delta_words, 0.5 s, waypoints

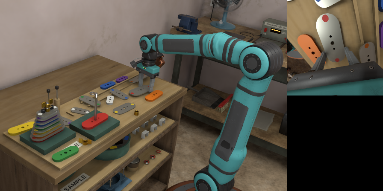R 87 739 1495, 0 100 0, -72 0 69, 58. Camera 772, 5 47 88, 99 -10 0

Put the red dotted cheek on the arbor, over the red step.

R left 86 up 101 near 156 ccw 4 close 8
